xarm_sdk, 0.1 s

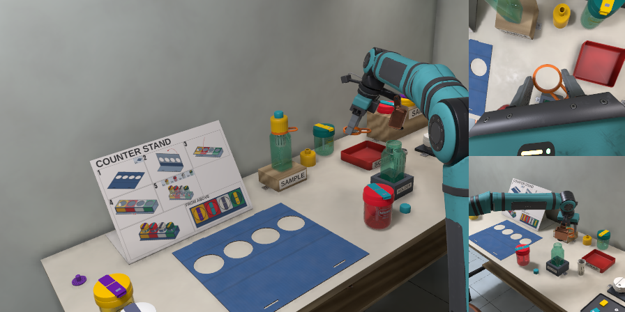R 783 -301 995, 31 20 -93, 55 -84 0, 57. Camera -263 613 1534, 83 -38 -41, -46 -88 -10
arm.set_servo_cartesian([783.0, -300.8, 995.0, -179.9, -21.7, 33.0])
arm.set_gripper_position(437)

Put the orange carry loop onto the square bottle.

arm.set_servo_cartesian([737.4, -318.2, 1024.0, -180.0, -24.1, 17.0])
arm.set_gripper_position(392)
